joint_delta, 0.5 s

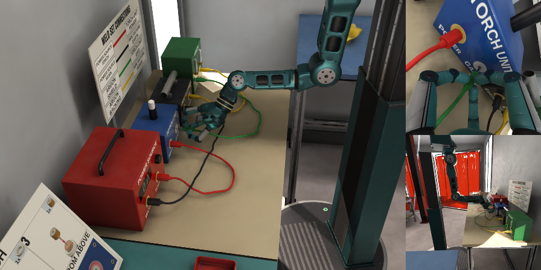R joints 11 -3 91 35 -58 41, 528 -54 55, 76 -28 -59, -2 -92 40, 13, tips 0 -17 136, 9 5 136, -15 9 136. Torso joints 835. Base. Camera 543 1099 943, -5 -78 -62, -99 10 -5

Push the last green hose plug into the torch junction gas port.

R504524488490463524487t500508494i500499500m505493495 B500500500
